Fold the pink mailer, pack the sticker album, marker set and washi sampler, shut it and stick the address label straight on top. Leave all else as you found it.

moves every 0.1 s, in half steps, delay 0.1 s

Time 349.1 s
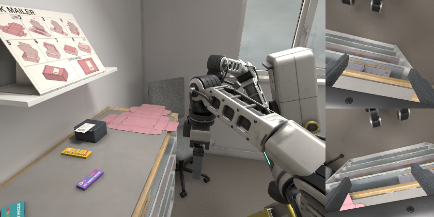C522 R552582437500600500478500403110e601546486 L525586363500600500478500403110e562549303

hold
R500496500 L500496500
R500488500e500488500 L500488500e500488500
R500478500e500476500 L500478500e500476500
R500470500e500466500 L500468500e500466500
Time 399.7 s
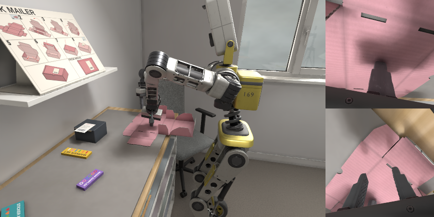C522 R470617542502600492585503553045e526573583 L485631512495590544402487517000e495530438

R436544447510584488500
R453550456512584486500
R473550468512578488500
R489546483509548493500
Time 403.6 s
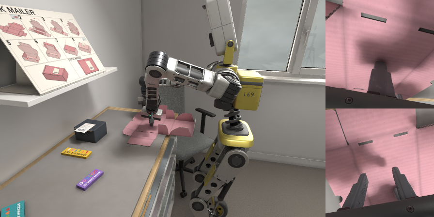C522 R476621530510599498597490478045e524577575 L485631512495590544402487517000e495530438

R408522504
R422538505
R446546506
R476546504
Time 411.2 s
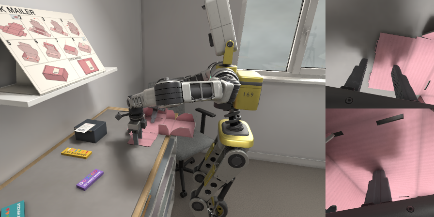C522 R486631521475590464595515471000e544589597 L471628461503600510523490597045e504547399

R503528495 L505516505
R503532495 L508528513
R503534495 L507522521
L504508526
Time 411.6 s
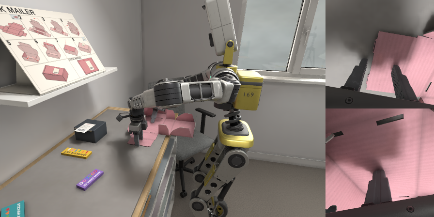C522 R486631521475590464595515471000e544589597 L472632463503600509523490597045e503548401

L503500520
L502496514
L502486514
L502478516
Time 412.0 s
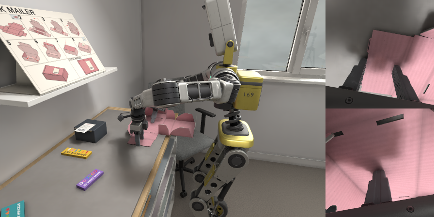C522 R486631521475590464595515471000e544589597 L473631465502600508522492597048e502547402

L503466520504500499507
L504458530e499480506
L510460551e491474522
L514468569
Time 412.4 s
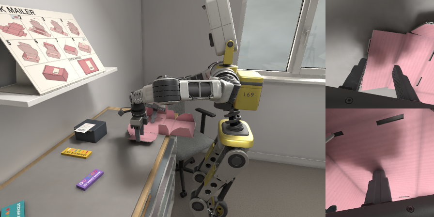C522 R486631521475590464595515471000e544589597 L473623467502600507522493597049e502543404

L519488584508502497500
L519516584
L514544571
L510564551
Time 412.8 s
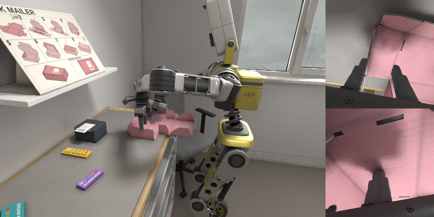C522 R486631521474589464594515471000e544589597 L477617484502600508522492597043e496541416

L504576528
L504562524
L502536512
L499514504
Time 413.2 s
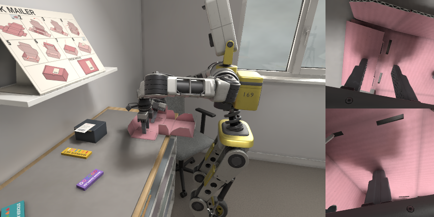C522 R486631521475590464595515471000e544589597 L479630490502600509522491597046e494547422

hold
hold
L493466483
L485428466
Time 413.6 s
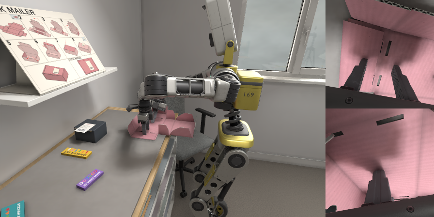C522 R486631521475590463595515471000e544589597 L478627489503600509522491597045e494546420

L465414469501500496500e516460471
L445424486499502492500
L420450506496502488500
L406480518494500489460
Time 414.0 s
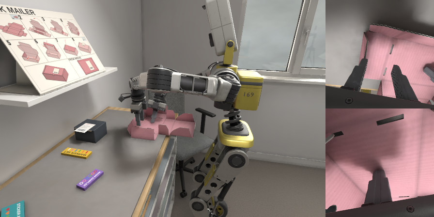C522 R486631521475590464595515471000e544589597 L467611486507599508523491597045e496540419

L404508520494500489460
L412528517495502491466
L435546510495502491500
L464558501495502491500
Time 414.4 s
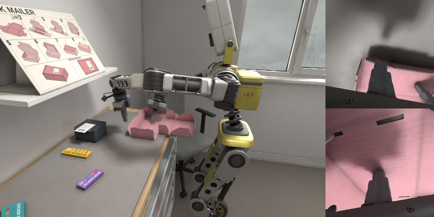C522 R486631521475590464595515471000e544589597 L449616489516599504523493597000e491548438

L491566495497500494500
L513568492
L529550490500500500500
L537524490500498500500
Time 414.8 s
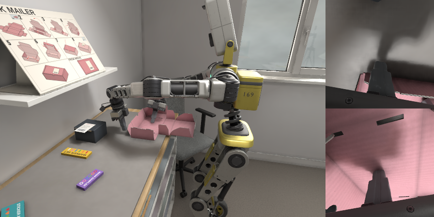C522 R486631521475590464595515471000e544589597 L452628488519598503523493597000e491555438

L549506489494470499500
L562502485488432498500e507466450
L565504501490410499500
L560504525496402503500
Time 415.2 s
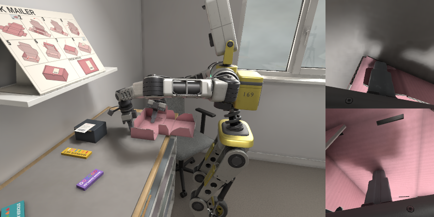C522 R486631521475590464595515471000e544589597 L464629486517598505480499598000e492549428

L545504546503400504500
L524502555506396501500
L504500554505394495500
L493502548504396489500
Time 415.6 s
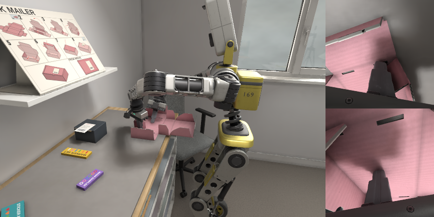C522 R486631521475590464595515471000e544589597 L471629497507598517416497555000e493545427

L485502537502426490500
L482502527501468496500
L506498538512492500500
R503532495 L540494553529494506500
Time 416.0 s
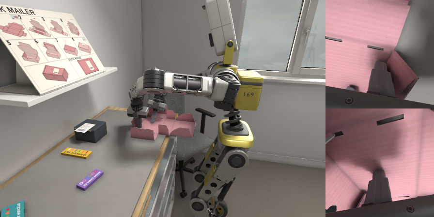C522 R486631521475590464595515471000e544589597 L470629505504597524403498523000e492545431

R502498502 L541494543527494504500
R502446512 L517496518
R503404534 L505496507502510502500
R512396555 L507492507500524502500
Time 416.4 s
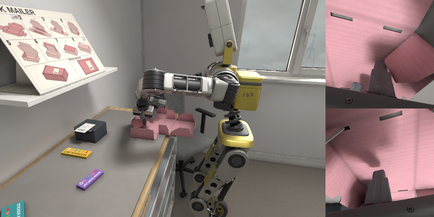C522 R487620524477590464595513472000e543584600 L475627511502593535403493523000e492544429

R525422575498498498500 L509494509500544502500
R538454593492496497500 L508496511501562504500
R563480588487494494500 L510500513499574504500
R590494563483494494500 L510502515499576504500
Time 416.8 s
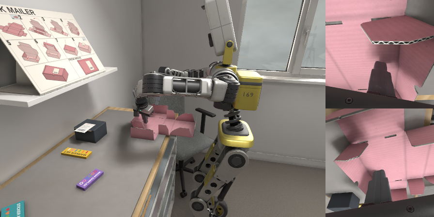C522 R496608542480589458596509473000e558577613 L477626513515594531422491562000e491549432

R609504537483494494500 L508506515499576504500
R618512517483494494500 L506510513499576504500
R615528501481492493500 L506510513497578507500
R607544488481492493500 L506510513497578507500
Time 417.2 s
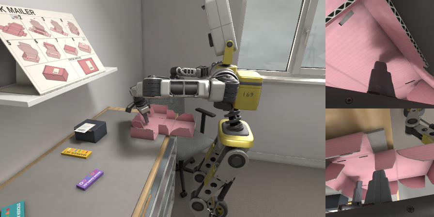C522 R521610547485583446597502477000e585571622 L479628516526595517470491595000e491554443

R591564474481494495500 L506508511497576507500
R575582461481494495500 L503508508497574507500
R557580459481492495500 L501516506497552505500
R543566465481494495500 L500524502498522500500
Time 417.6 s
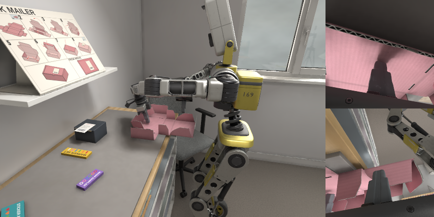C522 R538626540492574433598495482000e595569623 L480630518527596501521493598000e492557454

R525540478487496496500 L500524500
R509516493 L500520498
hold
L500522498
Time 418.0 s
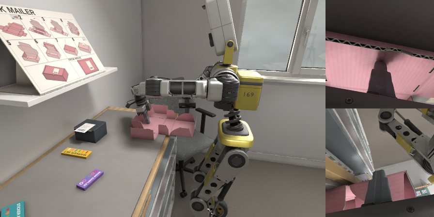C522 R542631537494570429599493484000e596571622 L480631518527596500523493597000e492558455

hold
hold
R498500500
hold
hold
R500498500
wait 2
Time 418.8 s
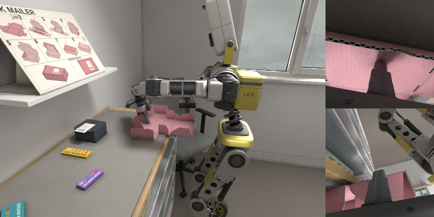C522 R542631537494570429599493484000e596571622 L480631518527596500523493597000e492558455

R496528472
R494544446e465560485
R494508456
R494458485500502500500
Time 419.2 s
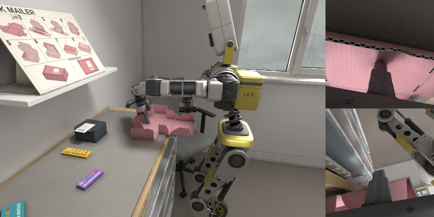C522 R541635529494570429599493485000e591579620 L480631518528596500523493597000e492558455

R488430500
R480420503
R467416507
R453416509
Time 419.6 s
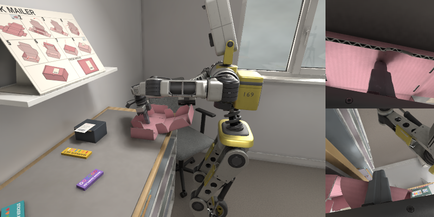C522 R537619530494571430598493484000e589574622 L480631518527596500523493597000e492558455

R437420511
R423428511
R411440511
R406454510
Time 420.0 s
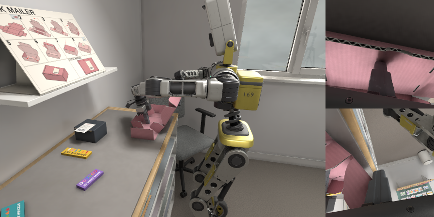C522 R522604533494571430598492484000e577576620 L480631518527596500523493597000e492558455

R412472509
R425486509
R451494507
hold
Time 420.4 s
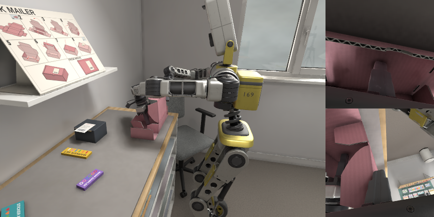C522 R507599535494570429598492484000e566578616 L480631518528596500523493597000e492558455

R519494507
R549484515
R548476527
R521478535504500499540
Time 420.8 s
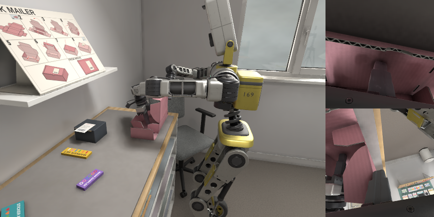C522 R515596538493570429598493484000e574574620 L480631518527596500523493597000e492558455

R461518538524504500540
R412560533545510501540
R423574511548516509540
R460564490543518518540
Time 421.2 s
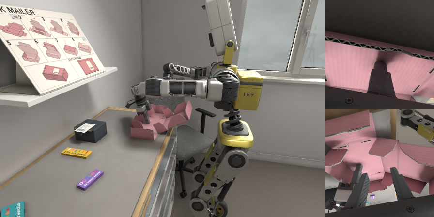C522 R503605544487586451597501476067e564575616 L480631518528596500523493597000e492558455

R486534488527512516540
R495510495509504507528
hold
hold
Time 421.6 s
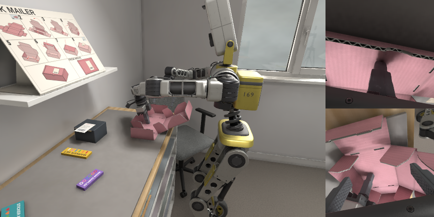C522 R502609542478590462595511472108e561576615 L480631518527596500523493597000e492558455

hold
hold
R496504503
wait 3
R498518500
R494530501
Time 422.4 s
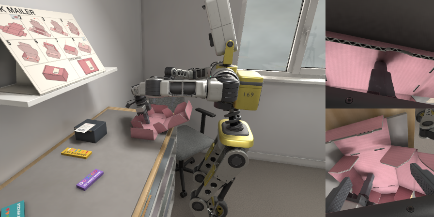C522 R501610542478590462595511472108e561577615 L480631518527596500523493597000e492558455

R479522505
R461508510500500500497
R459504508499498496500
R463512508499496492485
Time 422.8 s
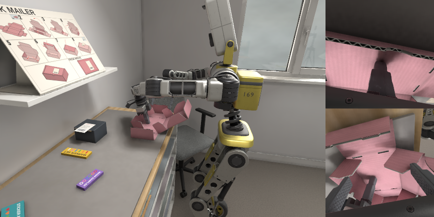C522 R496613543479590461596510472105e558578613 L480631518527596500523493597000e492558455

R471520506498494488500
R480522503498494488474
R490526501501496492500
R494526501501498496478
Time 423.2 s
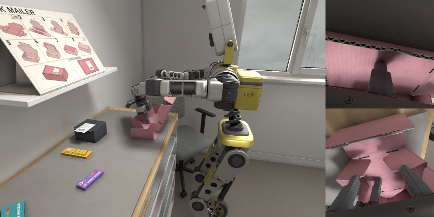C522 R492615544489590459597501476063e554579610 L480631518527596500523493597000e492558455

R496534503
R496532503500500498485 L497512496
R496536503 L494470489498500500500e496472484
R496530503 L490422475496500503500e496442472
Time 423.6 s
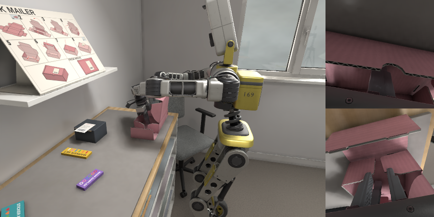C522 R491619543490590457597500477023e554581609 L480630518527596500523494597000e492555454

L486400458499498504500
L480414436498500502535
L475446411496500503500
L472476395496500503500
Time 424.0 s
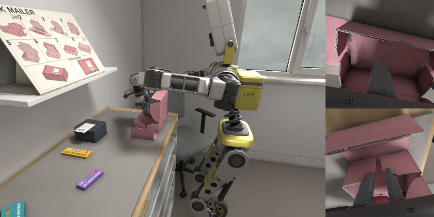C522 R491619543489590457597501477022e554581609 L477611506524597498523496597018e492543440

L471498387496500503500
L471508389496500503500
L476518406496500501500
L482522430496500501500
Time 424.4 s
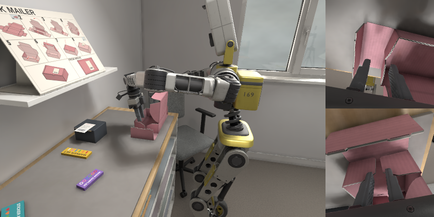C522 R491619543489590457597500477022e554581609 L472610482521598496523499597035e495543421

L490516463
L495506491
hold
hold
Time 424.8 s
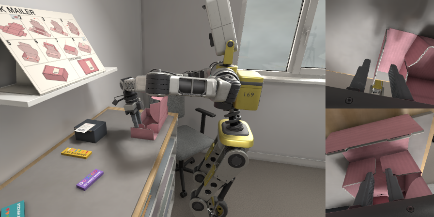C522 R491619543489590457597500477022e554581609 L470613474521598495523500597035e495543418

hold
hold
L496504503
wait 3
R497528505 L503556506515500518500e509514468
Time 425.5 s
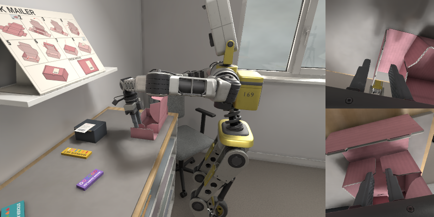C522 R491619543490590457597500477022e554581609 L470613475521598495523500597035e495544418

L512604510529498530500e518536443
R499528504505502495500 L512596510521498521500e511538464
L504562514e498526500
Re498502498 L503532520502500500500
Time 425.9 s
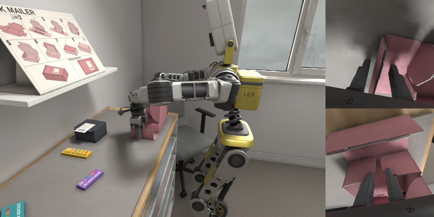C522 R492619543490590457597500477022e554581609 L472631477506599509523490597035e497550412

R497528505 L504510524
L503500520
L500494512
R497528505504502497503 L502482514505502493500
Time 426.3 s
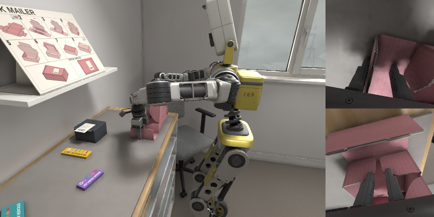C522 R491619543490590458597500477021e554580609 L473631479506600508523491597037e496550413

R497528505504502497503 L502472516510502484500
R499528504502502498503 L502466524517504479500
L505462532527504476519
L509458545535504475500
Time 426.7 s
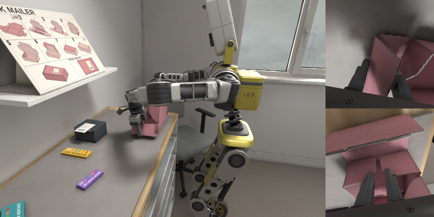C522 R491619543490590457597500477020e554580610 L473624481519597518522478595040e497551412

L510462553537506476520
L506472542530504485500
L502482524519500493514
L488482486506500497500
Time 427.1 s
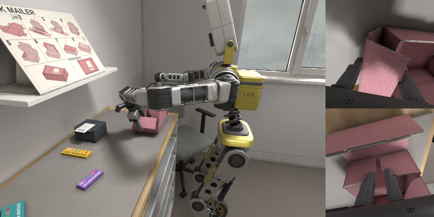C522 R492619543490590457597500477020e554580610 L475617489530588536521457588075e497554411

L472478448498500500481
L469462430519500495500
L477456427547500487485
L481494424560500483500
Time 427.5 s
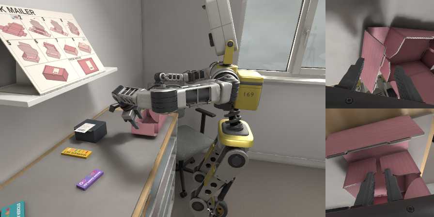C522 R491619543490590457597500477020e554580610 L470609475534580550519442579046e504555399

L479536428558500485500
L485536456535500493500
L494516487512500498500
hold
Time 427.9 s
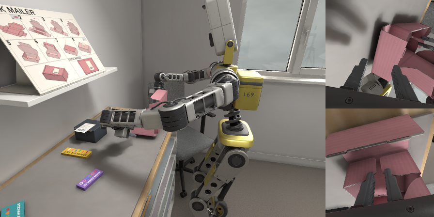C522 R491619543490590457597500477020e554580610 L468614465538560570515421560046e509564394

hold
L497534508504502497506
L499562520510502497512
L506548540e485520522
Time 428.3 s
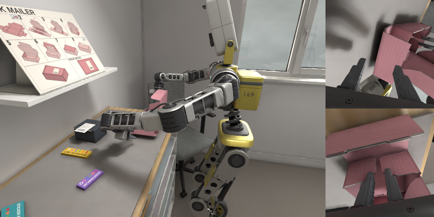C522 R491619543490590457597500477020e554580610 L468621467539557572514419557058e507568397

L511518559
L511504563
L510502553500500500492
L508490541498500500500
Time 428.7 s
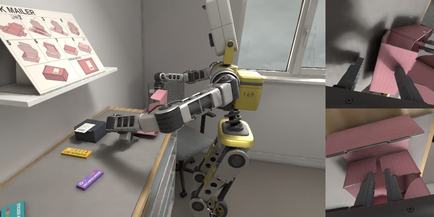C522 R491619543490590457597500477020e554580610 L471623479539556573514418556050e505569400

L505478532494500501496
L502482524486500502500
L501492520478500503500
L505496518474502504500
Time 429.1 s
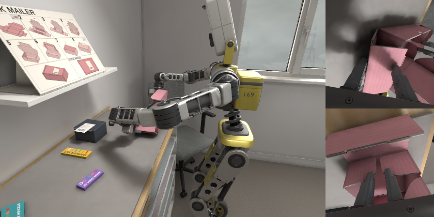C522 R491619543490590457597500477020e554580610 L472619485538564566516425564046e503565402

L509496519470506500500
L515496520461510496500
L524494523452514491500
L535490531443518484500
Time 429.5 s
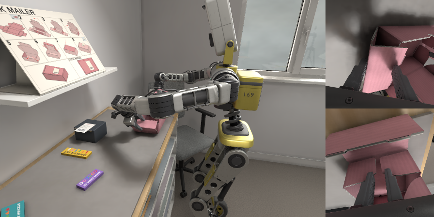C522 R491619543490590457597500477020e554580610 L475617488543580542519446582047e497557412

L536488535442518480500
L530504528448512479500
L527524518457508480494
L521534507463506481500
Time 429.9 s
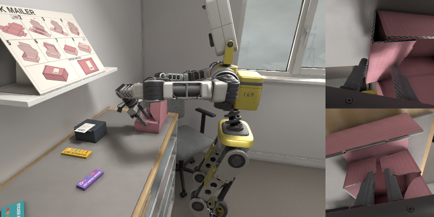C522 R491619543490590457597500477020e554580610 L482618494557582505522478595041e491554434

R499526504 L518536497465504483487
L513536492470504486500
L511536490476502489479
L502526486485500494500
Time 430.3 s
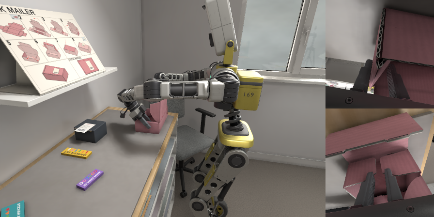C522 R491619543490590457597500477020e554580610 L485624492564575486523498597019e491558447

L500526488
L501534490
L503544493497502496500
L503544493497502494500
